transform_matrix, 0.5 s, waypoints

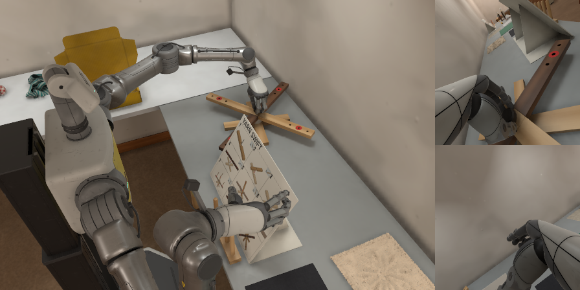R 422 -369 456, 53 73 -43, 81 -59 0, 104, tips 9 -10 133, 25 112 135, 7 113 135, -11 113 131. L 734 344 88, 1 0 -100, -17 99 0, 23, tips 15 -31 134, 26 -69 135, 6 -71 135, -11 -47 60. Base. Camera 193 -866 1125, 20 70 -69, 94 -33 -6
right matrix: 0.251 0.808 0.534 0.422 0.344 -0.590 0.731 -0.369 0.905 0.001 -0.426 0.456; gripper: 0.104; thumb: 0.009 -0.010 0.133; index: 0.025 0.112 0.135; middle: 0.007 0.113 0.135; ring: -0.011 0.113 0.131
left matrix: -0.986 -0.169 0.008 0.734 -0.169 0.986 -0.001 0.344 -0.007 -0.003 -1.000 0.088; gripper: 0.023; thumb: 0.015 -0.031 0.134; index: 0.026 -0.069 0.135; middle: 0.006 -0.071 0.135; ring: -0.011 -0.047 0.060
base: 0.000 0.000 0.000

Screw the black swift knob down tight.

right matrix: 0.253 0.808 0.532 0.423 0.345 -0.589 0.731 -0.369 0.904 -0.002 -0.428 0.456
left matrix: -1.000 -0.006 -0.003 0.735 -0.006 1.000 -0.002 0.342 0.003 -0.002 -1.000 0.088; gripper: 0.007; thumb: 0.017 -0.057 0.124; index: 0.023 -0.057 0.131; middle: 0.006 -0.058 0.130; ring: -0.011 -0.046 0.060
